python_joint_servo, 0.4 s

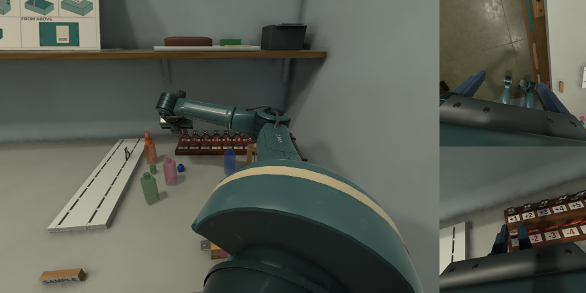R joints 76 80 -71 86 -136 80 73, 479 -661 94, 28 -65 -70, -92 -40 0, 19. L joints 129 25 -114 69 124 -98 39, 520 169 247, 0 0 -100, 0 -100 0, 110. Torso joints 252. Base. Head -67 29. Camera 65 -83 407, 34 -80 -49, -92 -39 0
right.servo_j([1.330, 1.403, -1.246, 1.496, -2.367, 1.403, 1.281])
right.gripper.move(0.019)
left.servo_j([2.248, 0.435, -1.982, 1.204, 2.166, -1.709, 0.684])
left.gripper.move(0.110)
torso.move(0.252)
base.move(0.000, 0.000, 0.000)
head.move(-1.166, 0.509)

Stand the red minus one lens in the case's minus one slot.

right.servo_j([1.312, 1.403, -1.253, 1.503, -2.372, 1.389, 1.303])
right.gripper.move(0.016)
